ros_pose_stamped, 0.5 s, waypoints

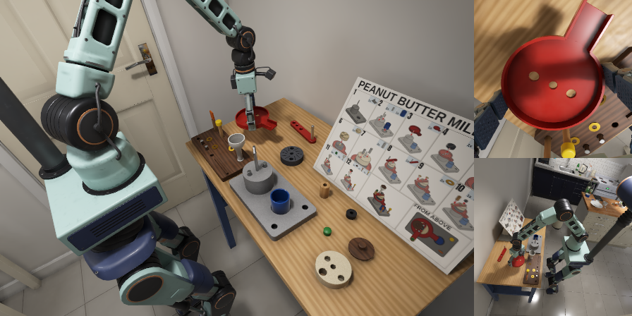R 511 88 101, 1 0 -100, -63 -77 -1, 124. Base. Camera 50 -575 640, 36 65 -67, 79 -59 -16
pose: {position: {x: 0.5113, y: 0.0878, z: 0.1007}, orientation: {x: -0.942, y: 0.336, z: -0.004, w: 0.004}}
gripper: {position: 0.1240}
base: {forward: 0.0000, left: 0.0000, turn_left: 0.000}

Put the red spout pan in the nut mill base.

pose: {position: {x: 0.4163, y: -0.0403, z: 0.1954}, orientation: {x: -0.907, y: 0.421, z: 0.000, w: 0.000}}
gripper: {position: 0.1143}
base: {forward: 0.0001, left: 0.0000, turn_left: 0.000}
